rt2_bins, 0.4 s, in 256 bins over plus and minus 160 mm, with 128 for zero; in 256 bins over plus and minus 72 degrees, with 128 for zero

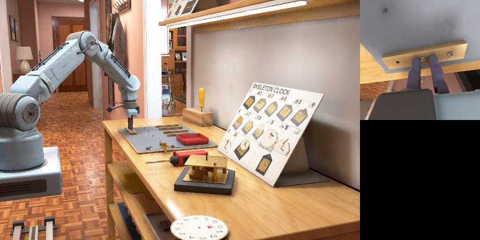R 509 429 35, 0 1 -100, 0 -100 -1, 16. Base. Camera 171 -1254 387, 32 93 -19, 94 -33 0

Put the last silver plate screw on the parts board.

0 130 108 155 128 128 128 199 128 128 128
